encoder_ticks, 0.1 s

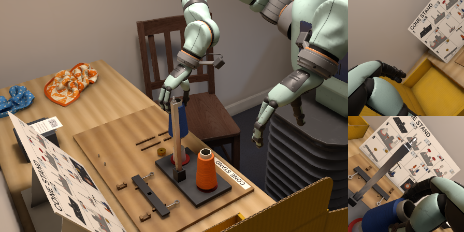R joints 124 58 -113 116 85 -63 109, 513 -112 218, 0 0 -100, 100 6 0, 37, tips 12 14 105, 20 64 105, 6 64 105. L joints 89 84 -51 113 113 -101 83, 499 269 360, 0 0 -100, -100 0 0, 81, tips 13 10 103, 18 -89 104, 3 -90 105. Torso joints 240. Base. Camera 892 671 747, -36 -76 -54, -88 46 -6
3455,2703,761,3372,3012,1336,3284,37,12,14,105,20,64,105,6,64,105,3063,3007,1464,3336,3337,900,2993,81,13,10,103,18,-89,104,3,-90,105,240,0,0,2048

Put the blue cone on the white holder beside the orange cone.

3420,2690,756,3371,2964,1342,3312,23,13,25,103,19,59,104,6,58,104,3063,3006,1464,3335,3337,900,2993,81,13,10,103,18,-89,104,3,-90,105,240,0,0,2048
